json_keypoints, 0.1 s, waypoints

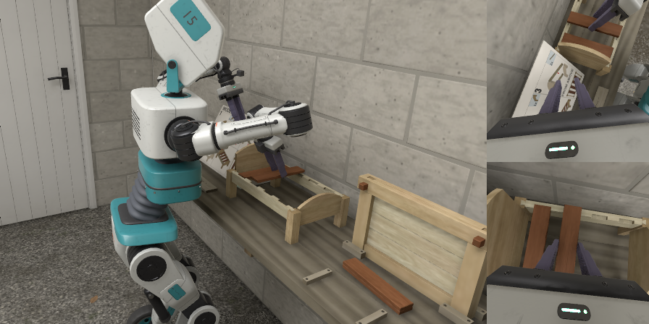R 453 -54 148, 44 8 -90, 18 -98 0, 47. L 405 223 268, 27 -33 -91, -78 -62 -1, 34. Base. Camera -247 -1327 731, 37 86 -36, 92 -38 4
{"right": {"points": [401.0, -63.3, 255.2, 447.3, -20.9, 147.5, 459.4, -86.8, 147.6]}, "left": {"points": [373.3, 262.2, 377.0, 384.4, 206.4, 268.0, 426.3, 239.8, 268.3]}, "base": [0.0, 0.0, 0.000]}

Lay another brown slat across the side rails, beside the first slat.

{"right": {"points": [400.1, -63.9, 250.1, 447.3, -26.5, 142.5, 457.6, -82.5, 142.6]}, "left": {"points": [373.2, 262.1, 376.7, 384.3, 206.3, 267.7, 426.2, 239.7, 268.0]}}
